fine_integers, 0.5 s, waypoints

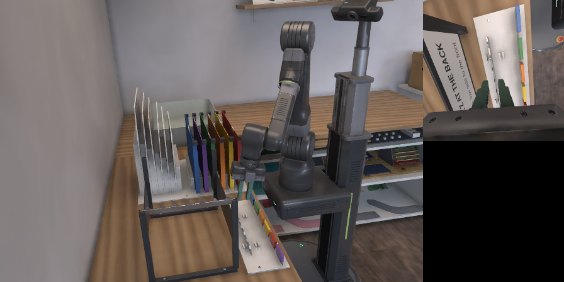R 338 204 117, 16 -1 -99, -98 10 -16, 18. Base. Camera 592 1194 766, -14 -91 -40, -98 17 -5
33842,20448,11668,-20274,22452,-1761,1775,0,0,0

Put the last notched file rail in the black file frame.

34182,19468,8597,-21179,21439,-1833,1775,-10,3,1
